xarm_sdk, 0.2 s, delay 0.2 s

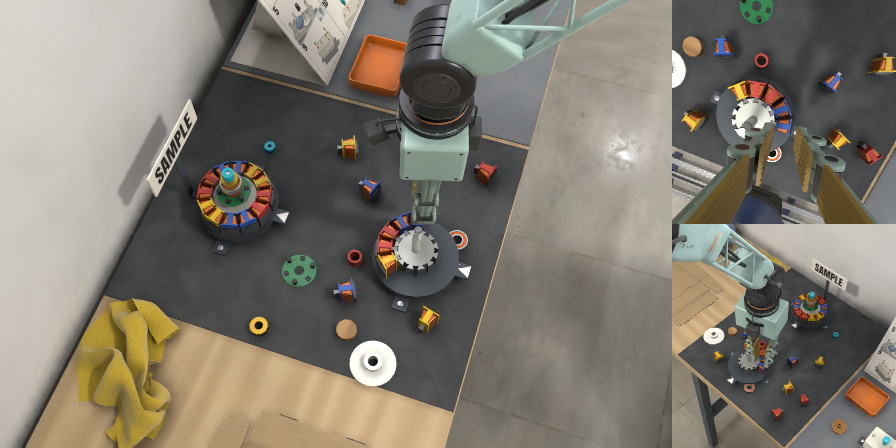R 837 104 111, 1 0 -100, 28 -96 0, 30. Camera 731 649 1131, 19 -41 -89, -94 -33 -5
arm.set_servo_cartesian([836.9, 104.1, 111.0, 179.8, -0.4, 16.2])
arm.set_gripper_position(143)

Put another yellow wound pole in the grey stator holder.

arm.set_servo_cartesian([875.9, 78.4, 112.8, 180.2, -0.2, 40.6])
